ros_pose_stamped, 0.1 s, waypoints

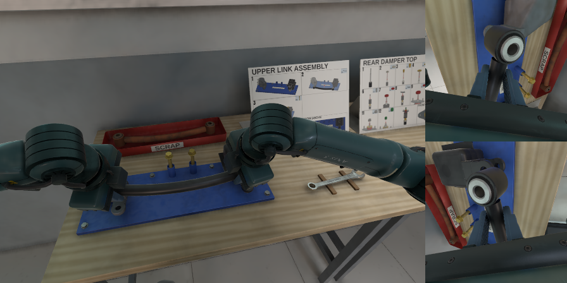R 436 -140 163, 41 7 -91, -89 -16 -42, 24. L 441 126 164, 41 -7 -91, 89 -20 42, 24. Base. Head -11 39. Camera 114 -17 536, 76 -15 -63, -20 -98 0
right_pose: {position: {x: 0.4363, y: -0.1396, z: 0.1627}, orientation: {x: -0.748, y: 0.628, z: -0.139, w: 0.164}}
right_gripper: {position: 0.0245}
left_pose: {position: {x: 0.4405, y: 0.1260, z: 0.1640}, orientation: {x: 0.761, y: 0.611, z: 0.142, w: 0.162}}
left_gripper: {position: 0.0245}
base: {forward: 0.0000, left: 0.0000, turn_left: 0.000}
head: {pan: -0.200, tilt: 0.679}

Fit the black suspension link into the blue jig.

right_pose: {position: {x: 0.4158, y: -0.1477, z: 0.1184}, orientation: {x: -0.751, y: 0.623, z: -0.140, w: 0.166}}
right_gripper: {position: 0.0005}
left_pose: {position: {x: 0.4159, y: 0.1175, z: 0.1183}, orientation: {x: 0.764, y: 0.608, z: 0.140, w: 0.162}}
left_gripper: {position: 0.0005}
base: {forward: -0.0001, left: 0.0005, turn_left: 0.000}
head: {pan: -0.199, tilt: 0.680}
